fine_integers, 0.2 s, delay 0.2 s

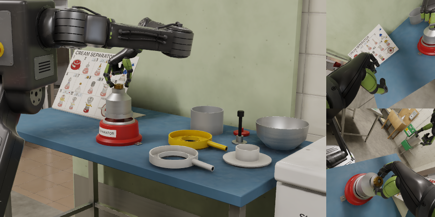R 451 -195 210, 0 -1 -100, -20 98 -1, 38, tips 15 20 124, 24 74 125, 6 73 125, -10 40 65, -21 39 57. L 494 143 314, -1 0 -100, -87 49 1, 25, tips 16 -19 106, 17 -74 107, 7 -43 74, -10 -40 66, -21 -40 59. Base. Camera -1216 -840 524, 94 27 -22, 28 -96 1
45093,-19496,21038,-3174,31212,-102,3847,1513,2030,12448,2376,7414,12535,641,7340,12523,-973,3980,6461,-2127,3893,5708,49414,14271,31401,15761,-27021,-52,2490,1645,-1881,10619,1666,-7436,10728,666,-4306,7376,-966,-4022,6627,-2123,-3950,5939,0,0,0

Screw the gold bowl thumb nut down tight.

45137,-19230,21094,-10134,29697,-102,2535,1520,2644,12449,2370,6631,12537,639,6564,12526,-976,3989,6576,-2095,3900,5941,49457,14424,31362,15754,-27016,-41,2519,1641,-1877,10617,1664,-7440,10723,666,-4307,7386,-969,-4025,6634,-2105,-3951,5948,0,-2,2
